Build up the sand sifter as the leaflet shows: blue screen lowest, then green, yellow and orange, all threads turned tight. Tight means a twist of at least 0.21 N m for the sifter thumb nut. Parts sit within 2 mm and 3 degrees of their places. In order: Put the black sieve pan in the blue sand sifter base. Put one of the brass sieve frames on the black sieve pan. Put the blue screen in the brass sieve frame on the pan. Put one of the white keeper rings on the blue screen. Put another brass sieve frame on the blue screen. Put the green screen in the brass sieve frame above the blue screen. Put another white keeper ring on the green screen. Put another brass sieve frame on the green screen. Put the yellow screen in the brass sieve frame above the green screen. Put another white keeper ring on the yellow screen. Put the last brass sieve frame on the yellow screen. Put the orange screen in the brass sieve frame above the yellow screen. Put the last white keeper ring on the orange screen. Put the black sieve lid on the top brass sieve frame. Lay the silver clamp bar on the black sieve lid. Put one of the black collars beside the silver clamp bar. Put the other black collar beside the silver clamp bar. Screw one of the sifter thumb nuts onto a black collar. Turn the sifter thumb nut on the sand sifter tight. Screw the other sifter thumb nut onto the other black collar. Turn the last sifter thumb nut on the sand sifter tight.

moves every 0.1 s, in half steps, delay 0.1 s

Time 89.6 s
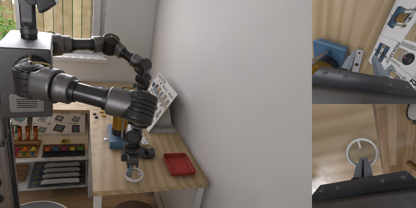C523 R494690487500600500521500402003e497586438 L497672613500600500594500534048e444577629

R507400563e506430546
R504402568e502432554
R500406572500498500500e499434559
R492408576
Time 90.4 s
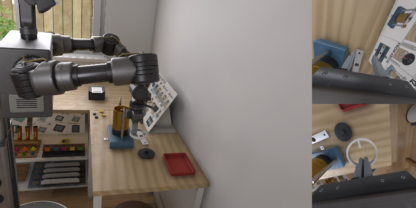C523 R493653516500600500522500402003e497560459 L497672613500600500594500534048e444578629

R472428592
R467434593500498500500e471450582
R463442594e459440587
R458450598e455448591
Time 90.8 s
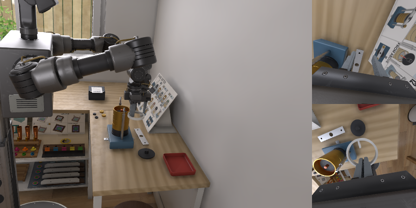C523 R488640532500600499523499403003e492550475 L497672613500600500594500534048e444578629

R454458602503498500500e453466592
R450474603e456486592
R447490603
R444516597500498500500
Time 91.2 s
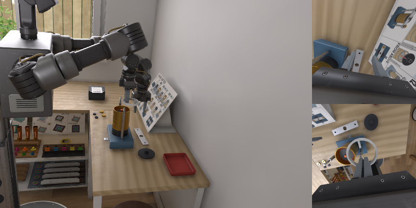C523 R478632554500600500524500403003e483542493 L497672613500600500594500534048e444578629

R446542587
R461564564
R476574540
R490564516
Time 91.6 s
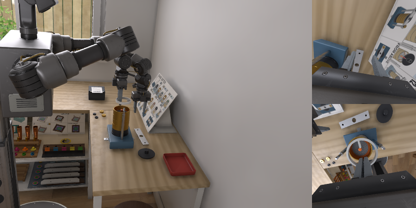C523 R468641570500600499525499403003e475549511 L497672613500600500594500534048e444577629

R497542503
R499520499
hold
hold
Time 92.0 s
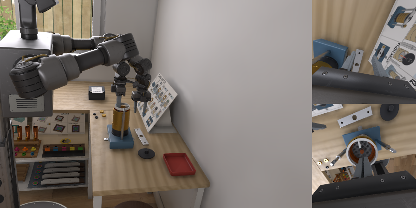C523 R468648571500600500525500403003e475556514 L497672613500600500594500534048e444577629

hold
hold
R500502500
R500506500500502500500
R499510501500504500500
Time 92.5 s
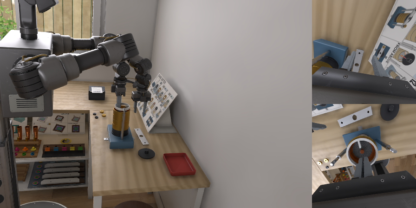C523 R468649571500600500524500403003e475556514 L497672613500600500594500534048e444577629

R499512501
R500512500
R500512500
R500512500
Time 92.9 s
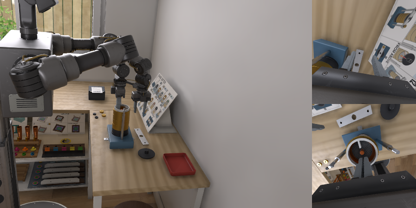C523 R468651572500600500523500403003e475558515 L497672613500600500594500534048e444577629

R500512500
R500512500
R500512500
R499512499
